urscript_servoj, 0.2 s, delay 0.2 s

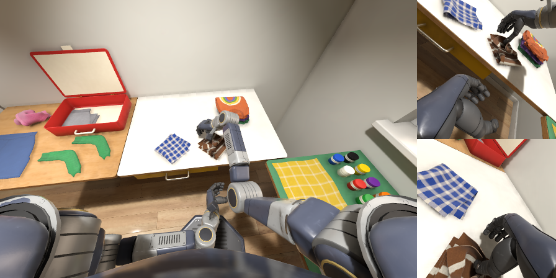R joints -31 37 27 64 13 -70 -48, 572 22 799, 2 3 -100, 61 79 3, 52, tips 15 13 125, 21 80 126, 4 81 125, -12 81 121, -27 83 109. L joints -82 -16 -3 95 119 65 0, 286 -82 775, 48 -78 -39, -71 -61 34, 46, tips 15 -16 124, 21 -78 125, 4 -77 125, -13 -78 122, -27 -80 110. Torso joints 579. Base. Head 0 54. Camera 105 0 1430, 58 0 -81, 0 -100 0
servoj([-0.5460, 0.6375, 0.4631, 1.1106, 0.2254, -1.2150, -0.8459]) # right
rq_move(116) # right
set_thumb([0.015, 0.013, 0.125]) # right
set_index([0.021, 0.080, 0.126]) # right
set_middle([0.004, 0.081, 0.125]) # right
set_ring([-0.012, 0.081, 0.121]) # right
set_little([-0.027, 0.083, 0.109]) # right
servoj([-1.4259, -0.2732, -0.0459, 1.6640, 2.0729, 1.1340, -0.0066]) # left
rq_move(132) # left
set_thumb([0.015, -0.016, 0.124]) # left
set_index([0.021, -0.078, 0.125]) # left
set_middle([0.004, -0.077, 0.125]) # left
set_ring([-0.013, -0.078, 0.122]) # left
set_little([-0.027, -0.080, 0.110]) # left
set_torso([0.579])
set_base([0.000, 0.000, 0.0000])
set_head([0.0010, 0.9500])

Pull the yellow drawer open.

servoj([-0.5159, 0.6566, 0.4640, 1.0864, 0.2298, -1.2216, -0.8727]) # right
set_index([0.021, 0.081, 0.125]) # right
set_ring([-0.013, 0.081, 0.121]) # right
set_thumb([0.015, -0.015, 0.124]) # left
set_base([0.000, 0.000, 0.0006])
set_head([0.0029, 0.9497])
